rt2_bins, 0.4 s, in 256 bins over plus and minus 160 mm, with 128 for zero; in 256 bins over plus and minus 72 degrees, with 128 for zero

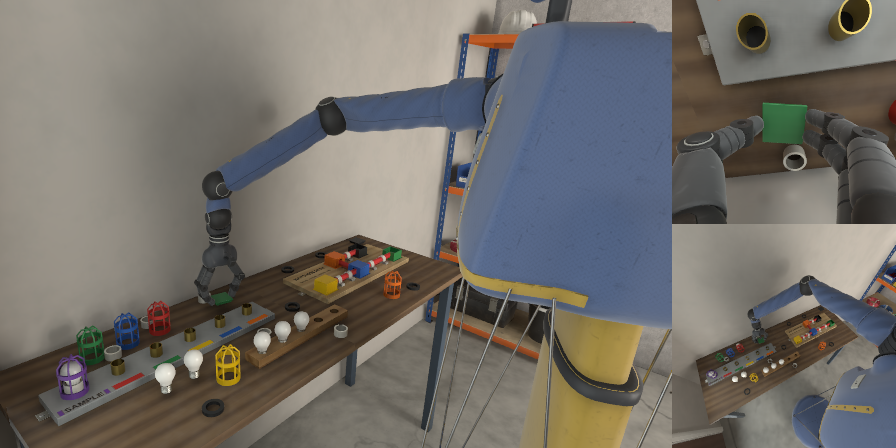R 866 -213 50, 1 -1 -100, 62 79 0, 53, tips 0 -38 176, 15 37 178, -15 37 178. Base. Camera 239 964 744, 21 -92 -32, -97 -23 5

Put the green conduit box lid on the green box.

0 97 91 168 129 126 129 191 128 128 128 128 128 128 128 128 128 128 128 128
